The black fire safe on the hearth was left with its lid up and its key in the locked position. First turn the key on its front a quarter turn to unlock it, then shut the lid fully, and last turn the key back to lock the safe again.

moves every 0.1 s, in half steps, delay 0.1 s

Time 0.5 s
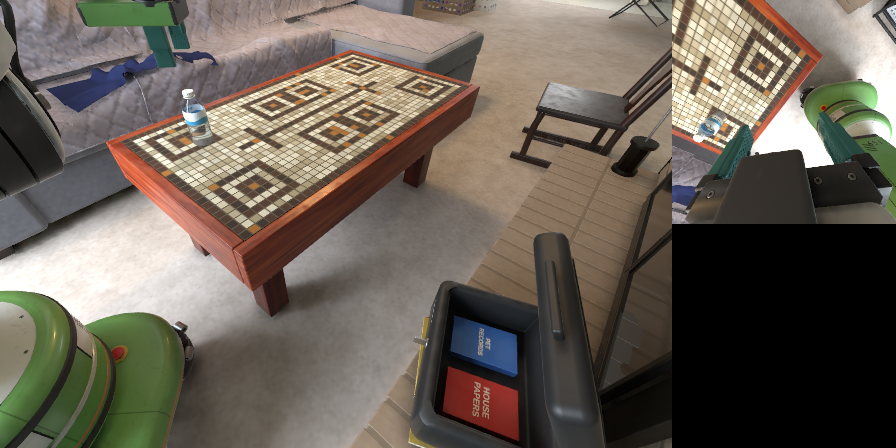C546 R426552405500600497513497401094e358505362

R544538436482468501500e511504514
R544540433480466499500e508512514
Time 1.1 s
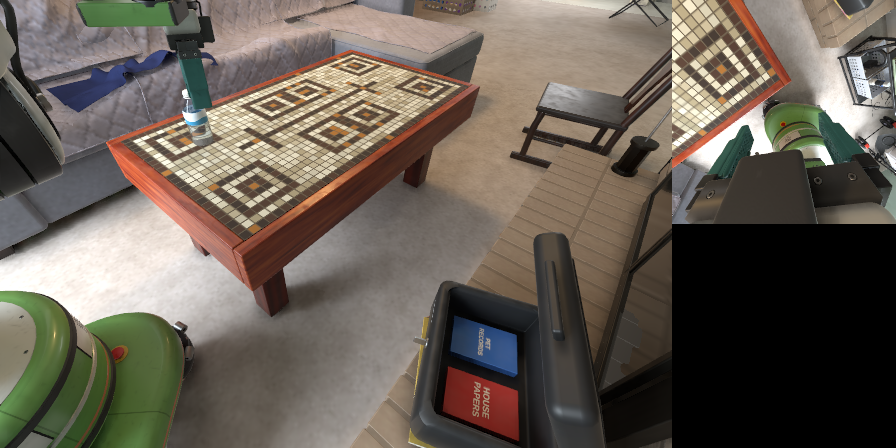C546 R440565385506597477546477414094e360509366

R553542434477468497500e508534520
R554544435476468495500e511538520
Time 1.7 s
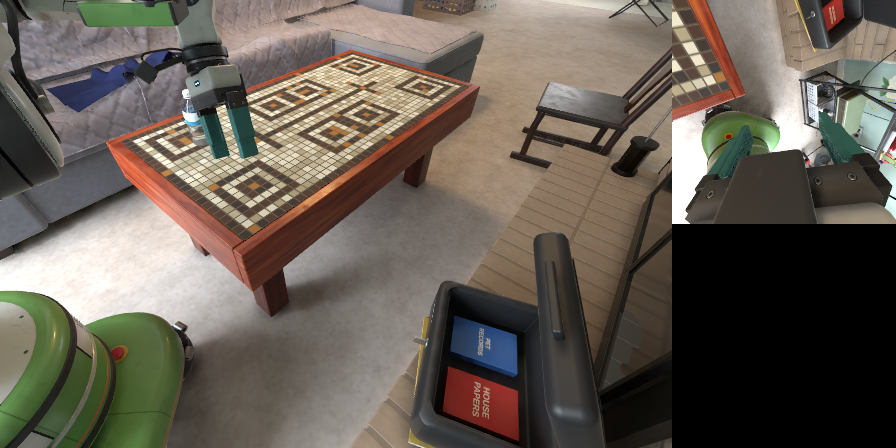C546 R458579364521588458570457443094e364520373

R561550440476470492500e514564517
R561550440476470492500e517568515
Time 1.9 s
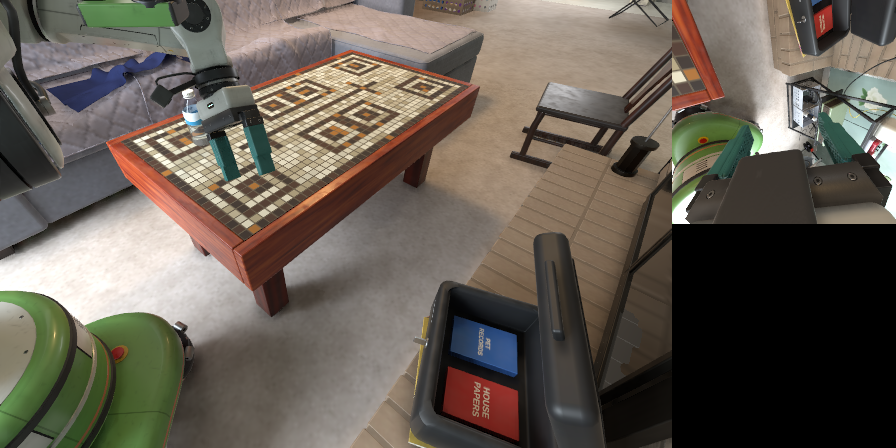C546 R466586356530583452575449458094e366530376

R563550441475472494500e522572515
R564554442473472492500e524580511
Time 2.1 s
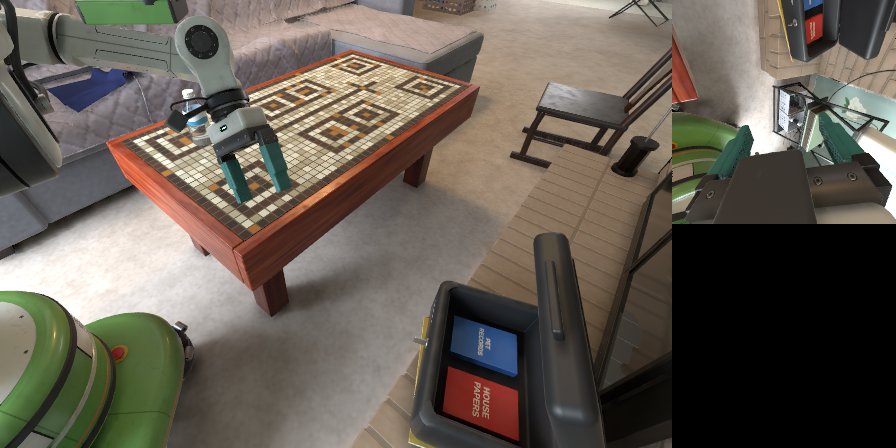C546 R472591349536577448578444471094e369537378

R565554444473472492500e522582506
R565556447473472492460e525588501
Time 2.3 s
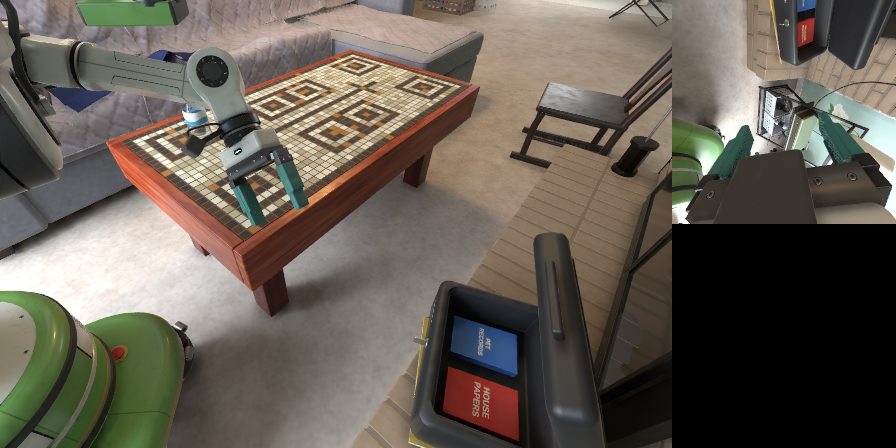C546 R479597343544571445578440485094e372546379

R567556448473474492460e527590497
R567558448473474492460
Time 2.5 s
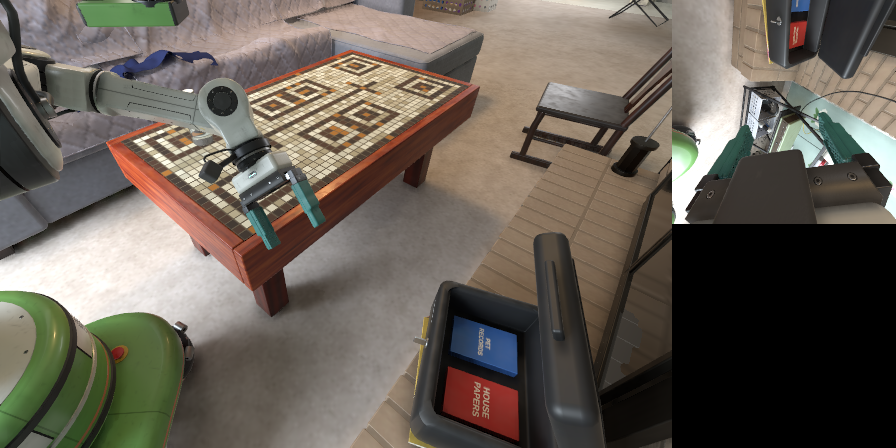C546 R486603338551564442578437499094e375555378

R568560452473474492500
R568560455472474494460
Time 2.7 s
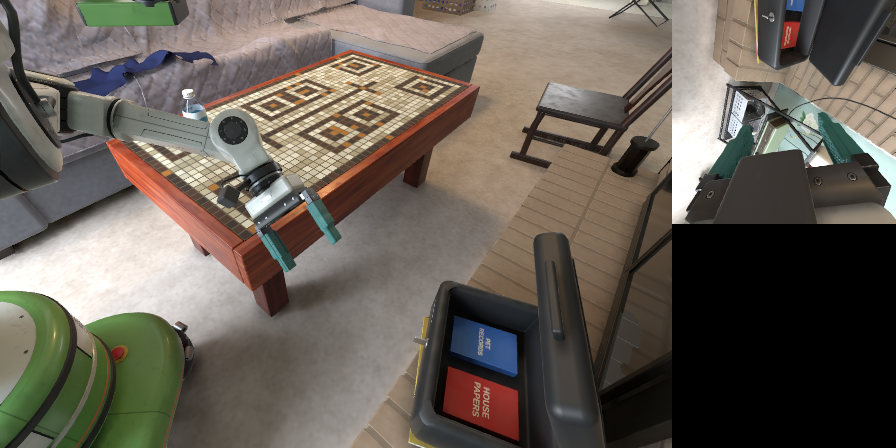C546 R494609332558556441575436513084e378565377

R566562459472476494460
R565564461472476494460
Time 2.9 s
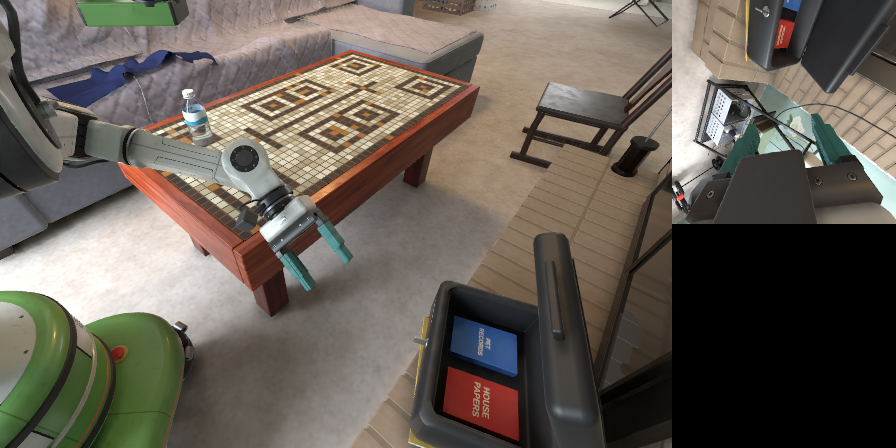C546 R499614329563551441573436523070e380571375

R566566465469476493464
R566566468468476495500
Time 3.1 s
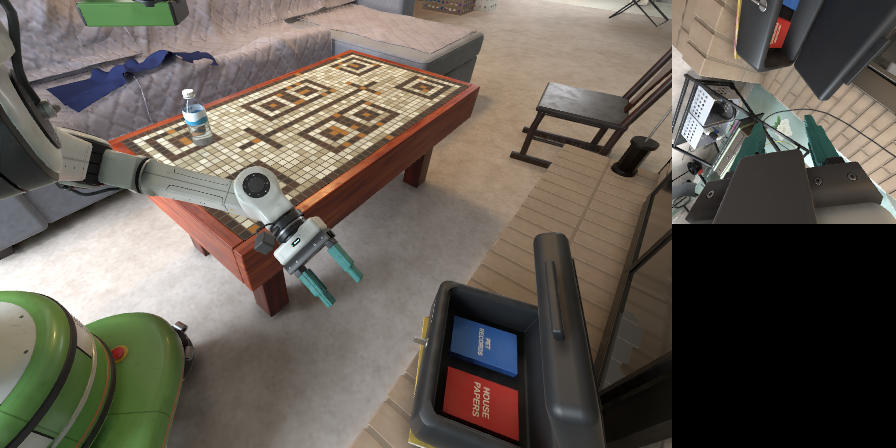C546 R506621325569543441569438536052e383582370

R564568472469478496500
R563568476469478496500
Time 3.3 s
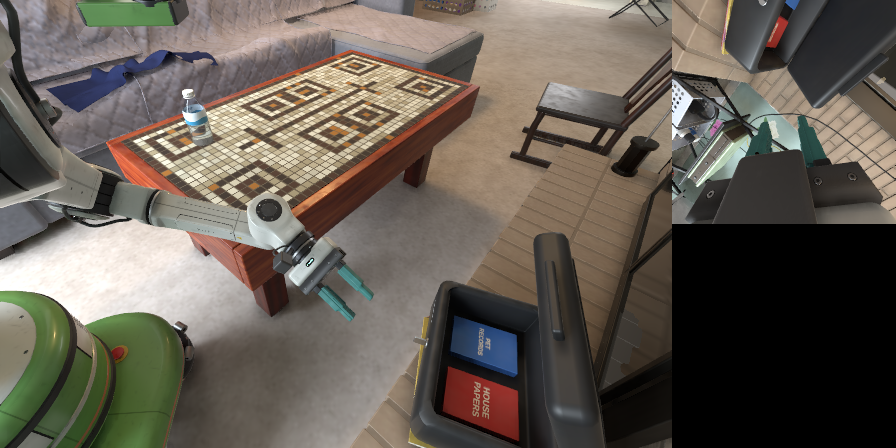C546 R513628321574534443565442549034e387594362

R561570481469478496500
R560572488468480498500
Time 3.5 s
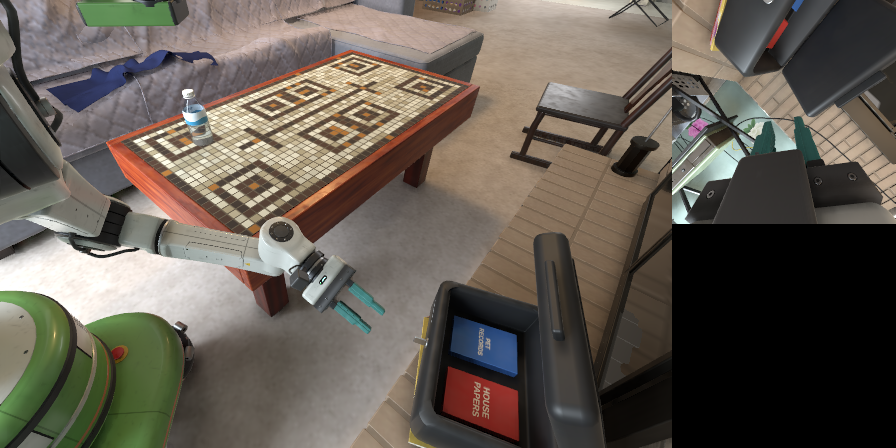C546 R520635319579526445559447561030e390604352

R555574495466480499500
R552576500466480499500
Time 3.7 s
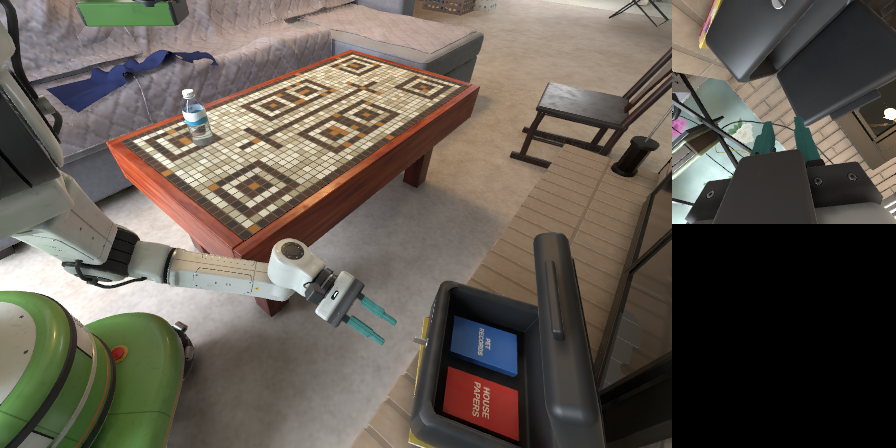C546 R526643318583519448555455571030e395612341

R548578510467482500500
R543578522466482502500
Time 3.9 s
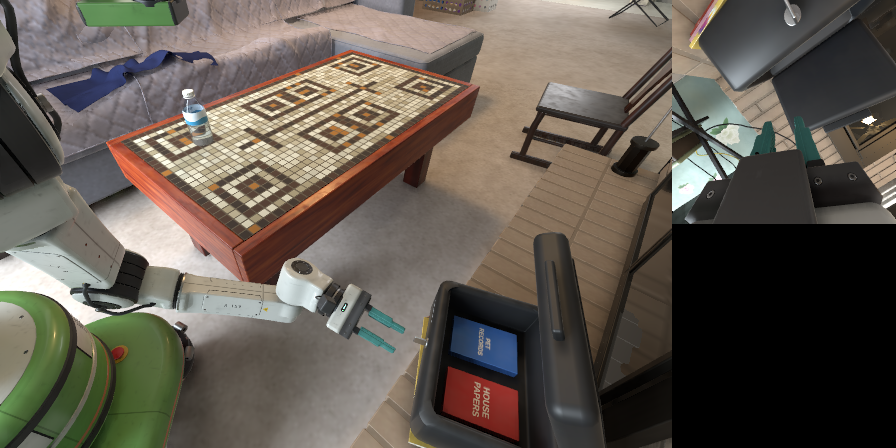C546 R531651318587512452549464579030e401618331

R536578535467484503500
R528578548467484503500
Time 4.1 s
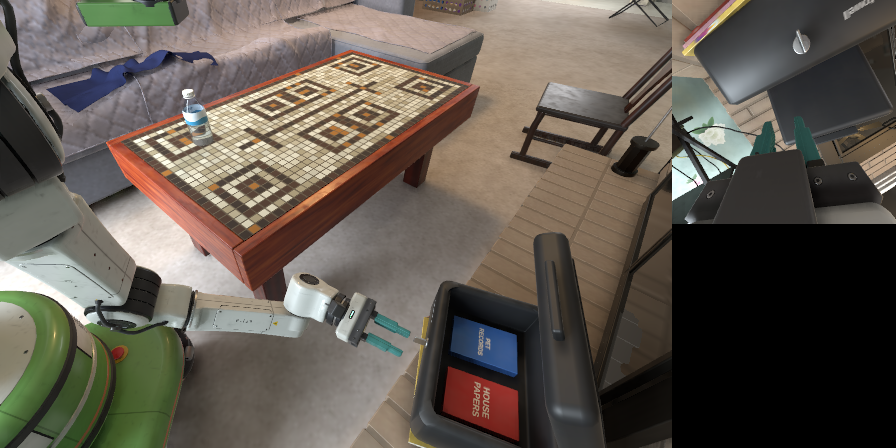C546 R537661322590506457543477587030e413622322

R517568547472486505500
R507548537480490505500
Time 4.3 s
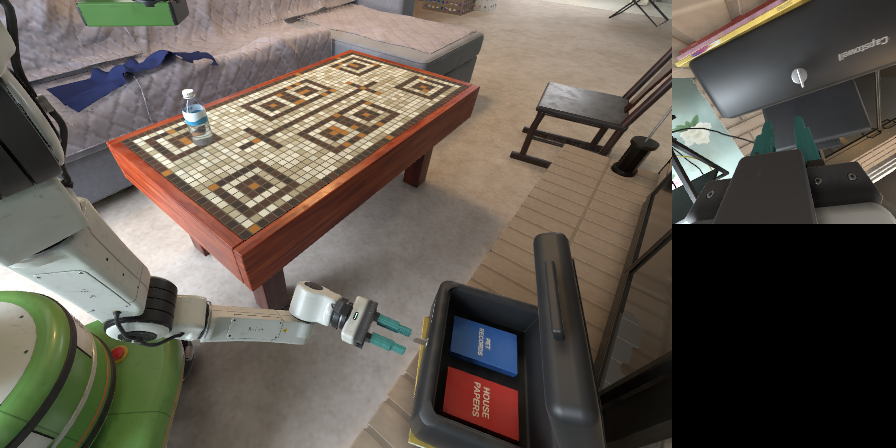C546 R539669327592502461539488591030e421624318

R503532530487494504500e538502497
R502526528489496502500
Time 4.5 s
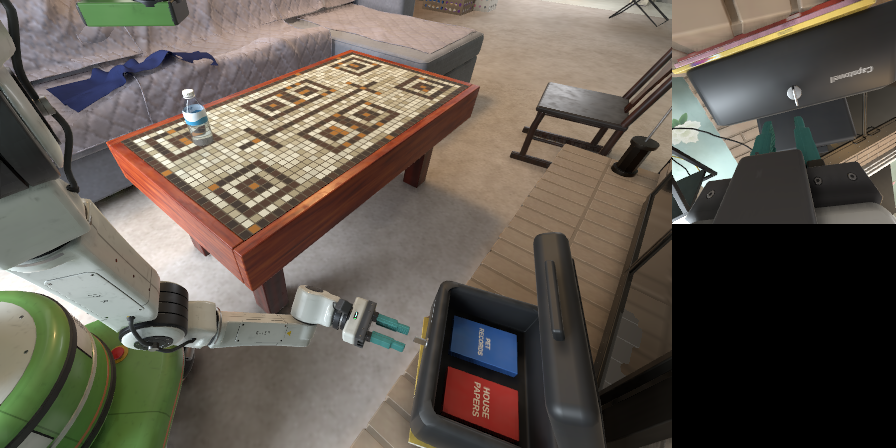C546 R539671330593501463537492593030e424624317

R499524525490496501500
R498522524491496503500
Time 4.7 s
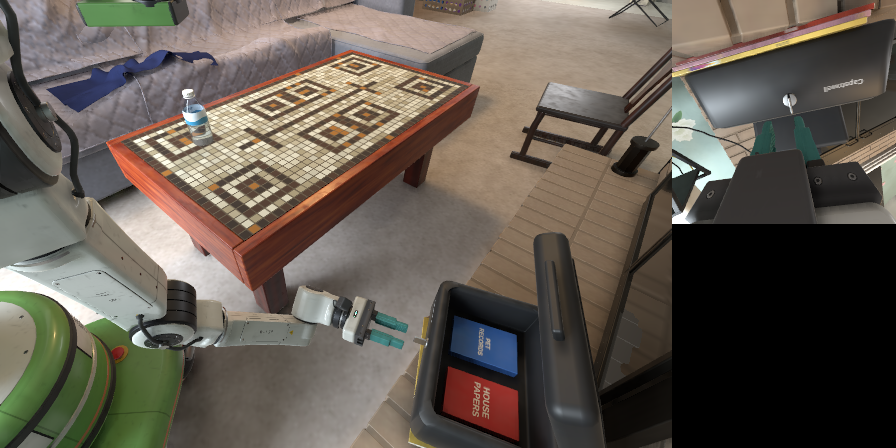C546 R539675333593500464536497593030e429624318

R498516521
R501508513499498501500
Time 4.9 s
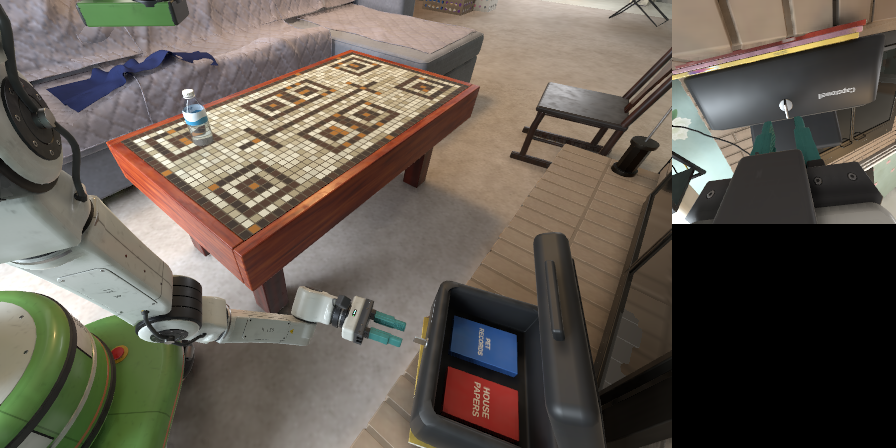C546 R539677335594500465535499594030e430623321

hold
hold
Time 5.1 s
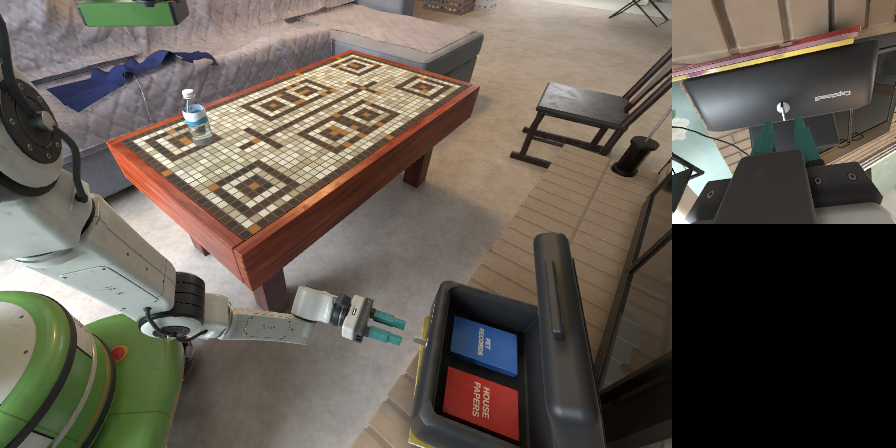C546 R539677336594500466534500594030e430623321

hold
R519504493
R537506484
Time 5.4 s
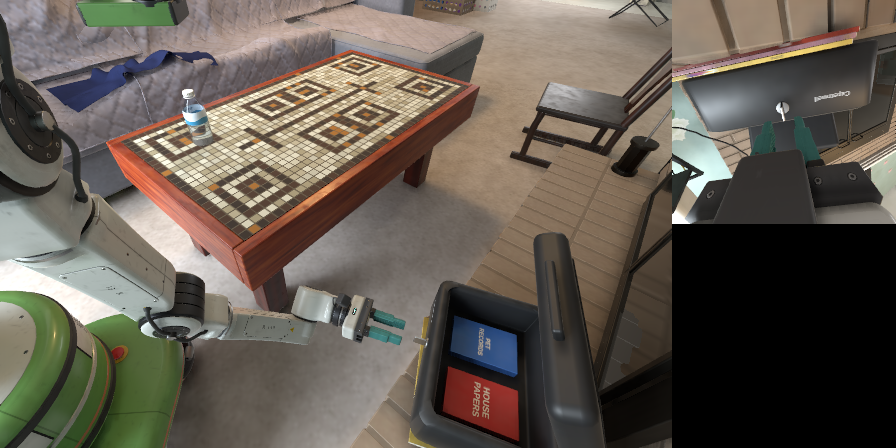C546 R539677336594500466534500594030e430623321

R544506480
R540502484500500500470e535496505
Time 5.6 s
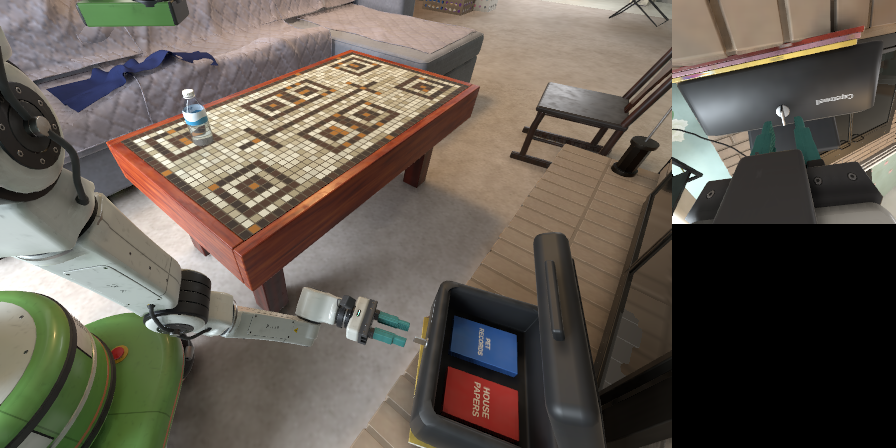C546 R542678334594500465535500594030e433623323

R531500490e530496499
R521500491e520498498
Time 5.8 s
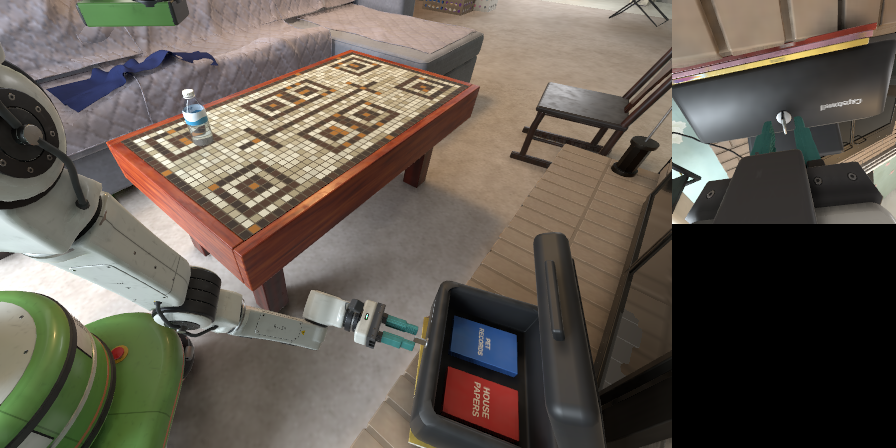C546 R548678332594500465535500594030e438622324

R511500498
hold
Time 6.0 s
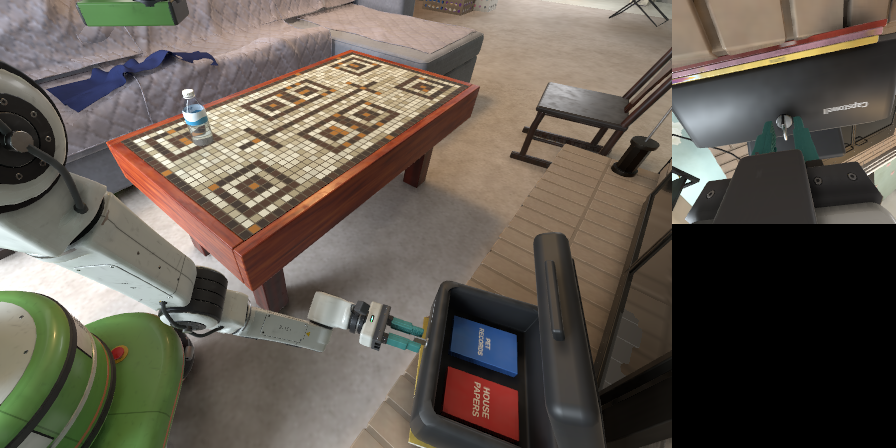C546 R550678331594500465535500594018e439622324

hold
hold
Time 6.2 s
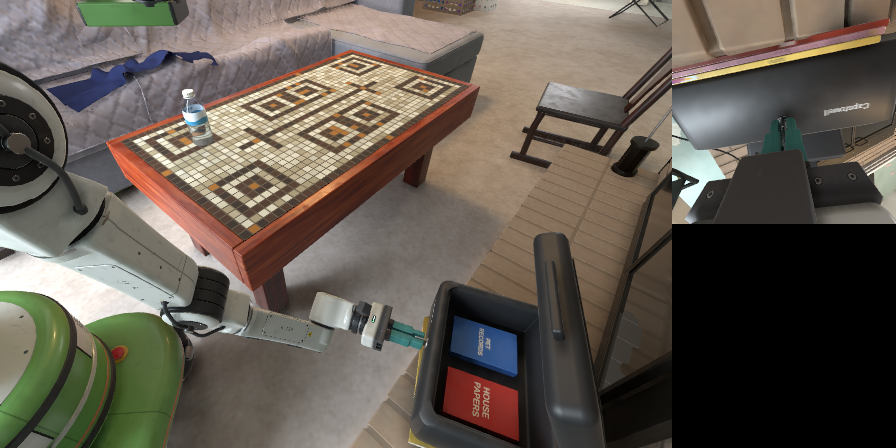C546 R550678331594500465535500594005e440622324

R500498500
hold
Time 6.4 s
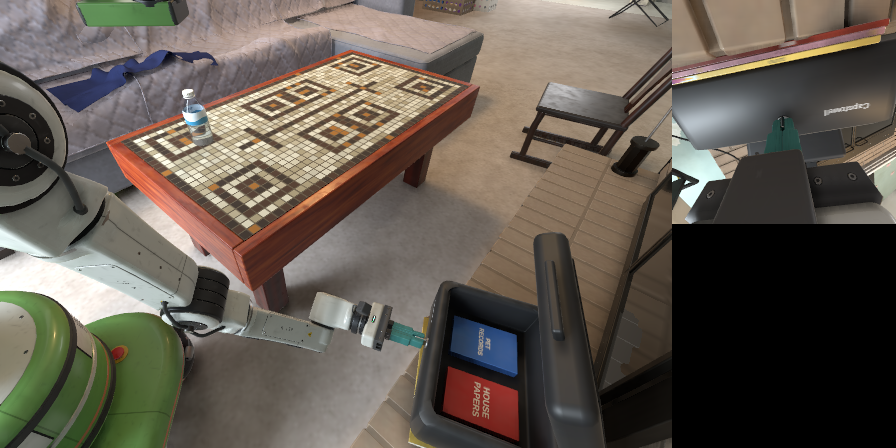C546 R550678331594500465535500594004e439622324

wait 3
R499498501
hold
hold
R499496501514500495500
R499496501530500488500
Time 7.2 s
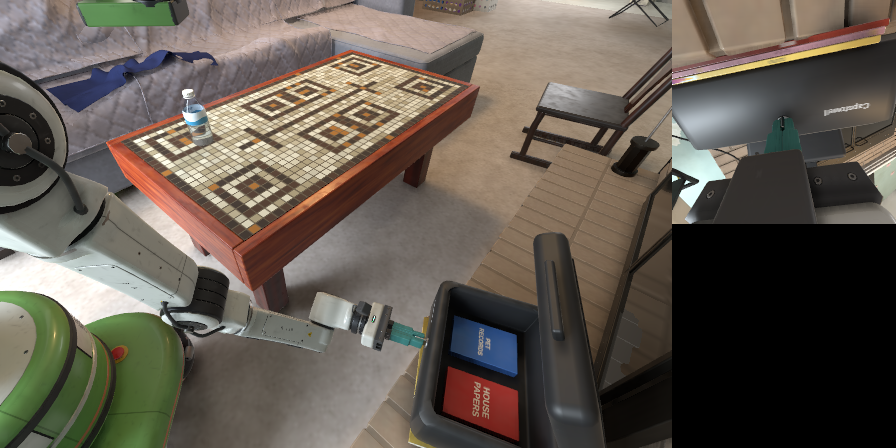C546 R550678331594500465535499594004e439622324

R499496501549500482500e506502486
R499496501560500476500
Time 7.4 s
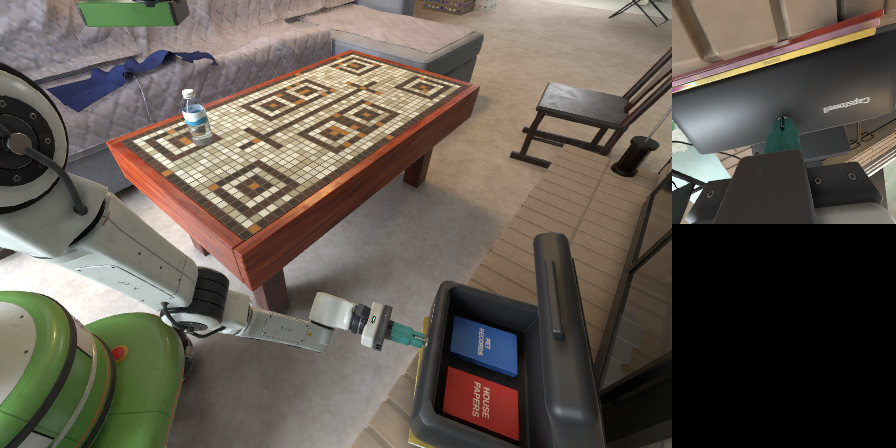C546 R550678331594500465534484593004e440622323

R499496501569500474500
R500496503572500474500
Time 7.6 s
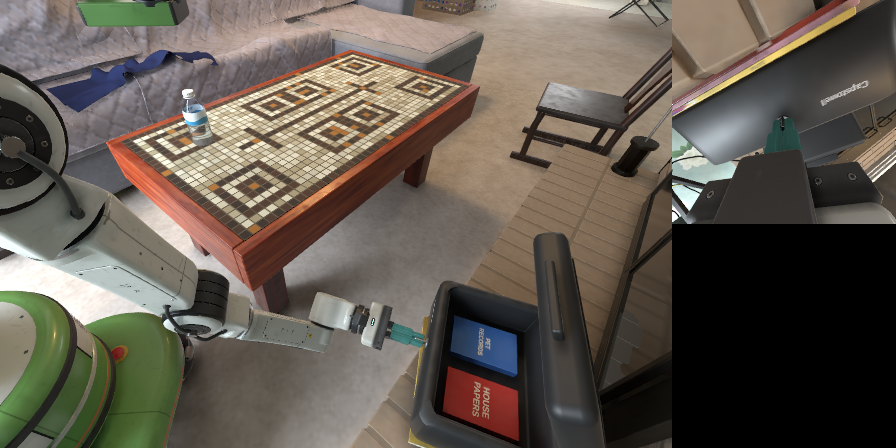C546 R550678331594500465533467588004e440622322

R500496503572500474500
R500496503573500472500
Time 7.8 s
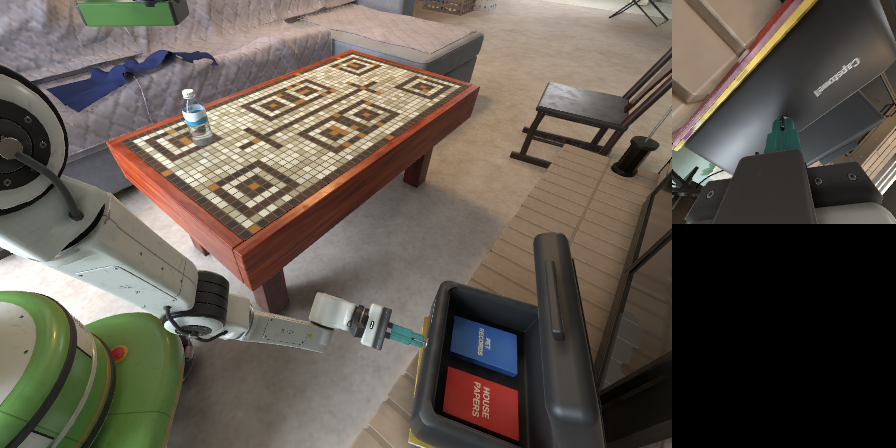C546 R550678331594500465527437573004e441622321

R500496503573500472500
R500496503570500472500
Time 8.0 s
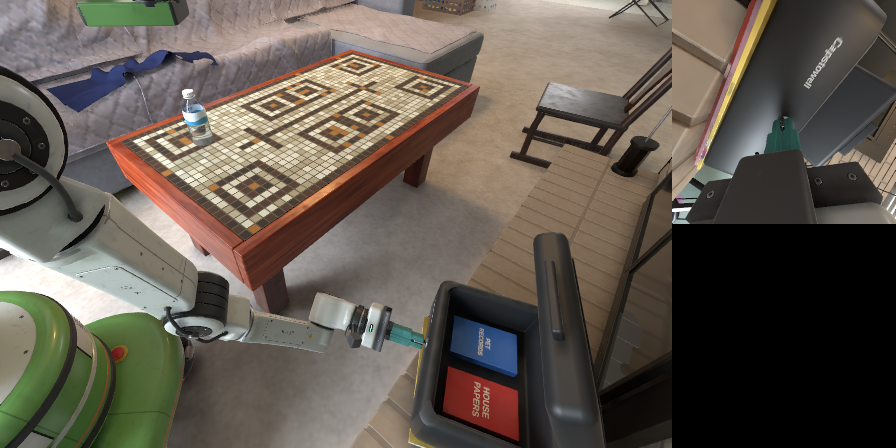C546 R550678331594500465520418553004e441622321

R500496503566500474500
R500494503560500476500
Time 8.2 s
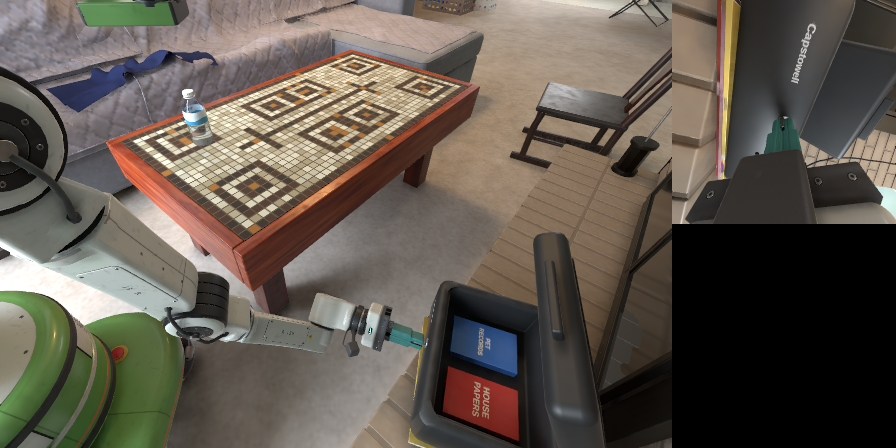C546 R550678331594500465512406531004e441622321

R501494504549500482500
R501494504534500487500
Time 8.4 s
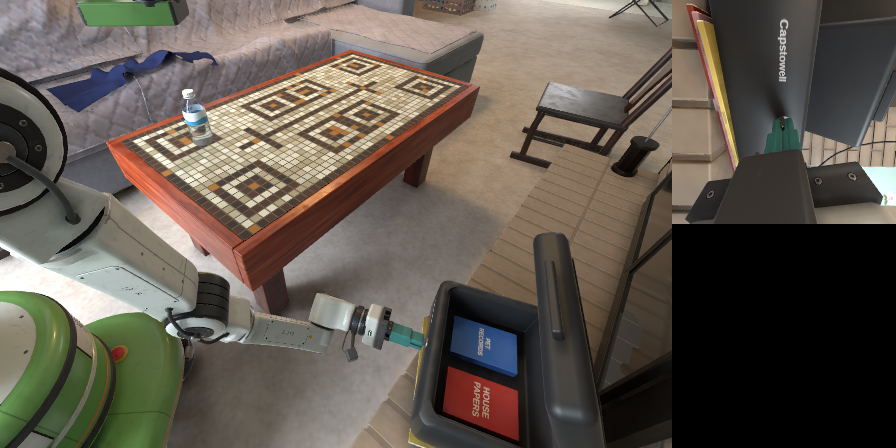C546 R550679331594500465504401511004e441622320

R501494504519500493500
R501494504507500496500
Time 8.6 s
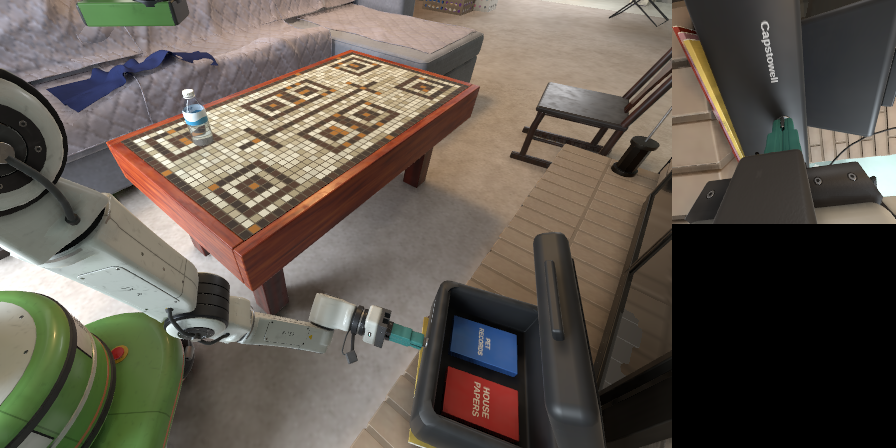C546 R550679331594500465501400501004e441622320

hold
hold
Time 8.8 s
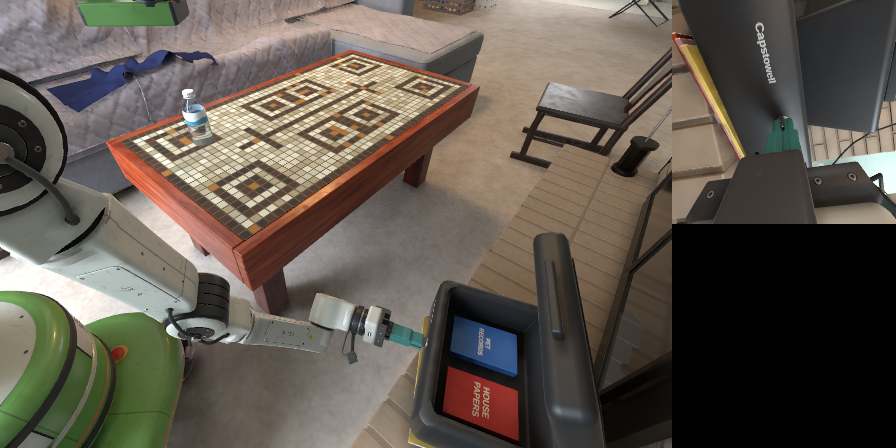C546 R550679331594500465500400500004e442622320

R500500500500500500500
hold
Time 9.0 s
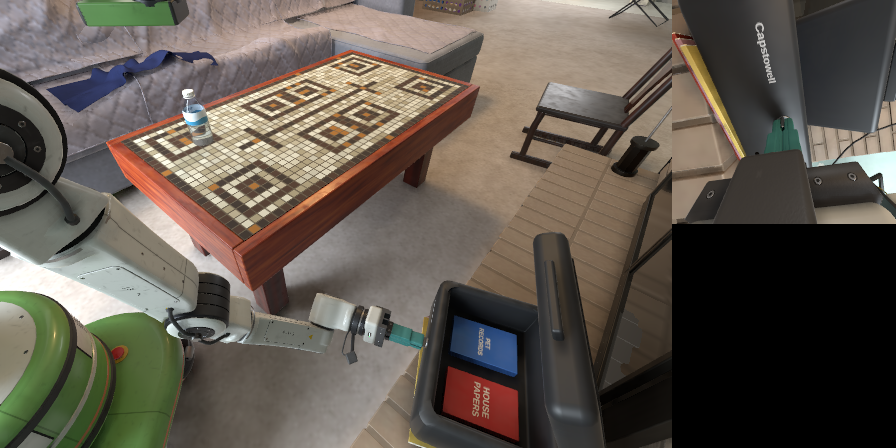C546 R550679331594500465500400500004e442622320

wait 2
R500498500500500500518
hold
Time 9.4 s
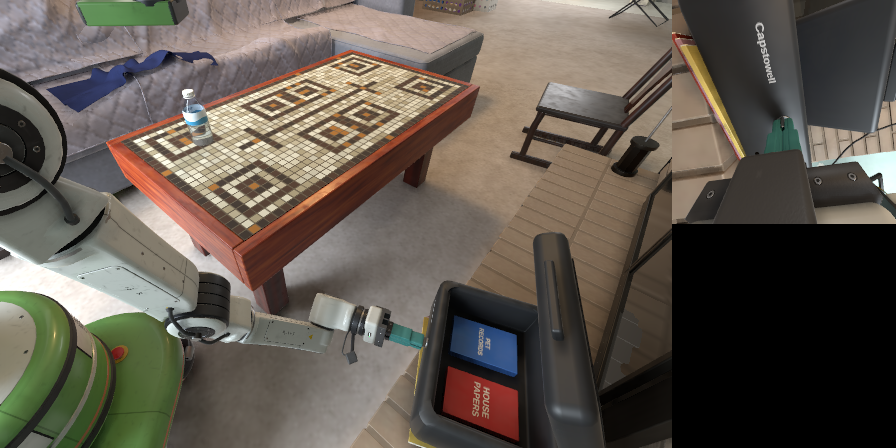C546 R550679331594500465500400500004e442622321

hold
hold
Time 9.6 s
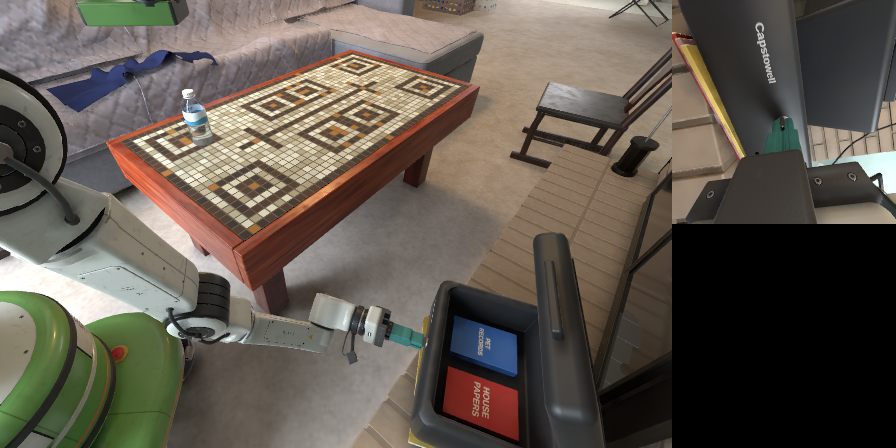C546 R550678331594500465500400500008e442622320

hold
hold
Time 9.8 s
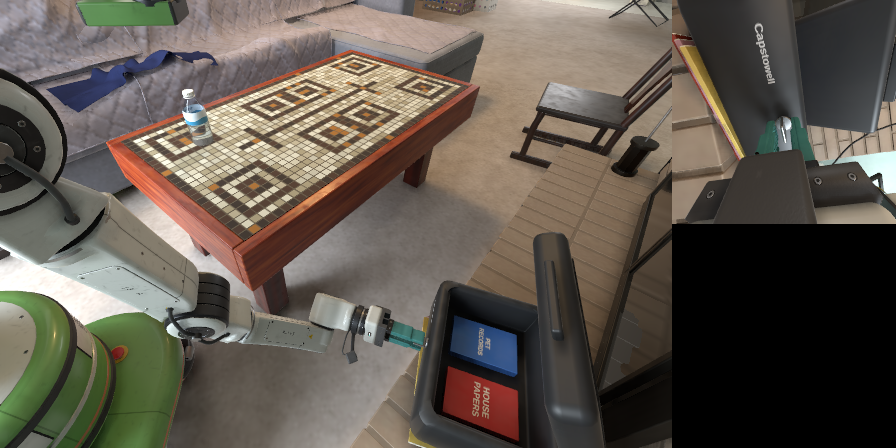C546 R550678331594500465500400500022e442622320

R500500500500500500518
R489498505501500499500
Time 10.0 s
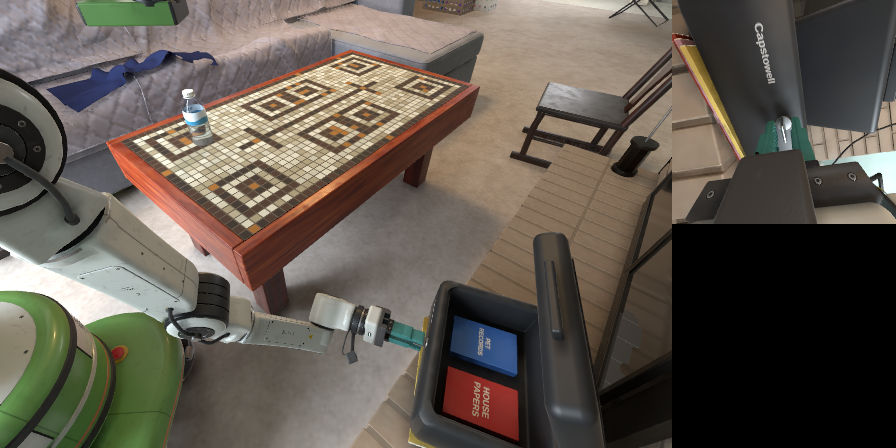C546 R550678331594500465500400500026e442622320

R476496512
R464492517501500501500
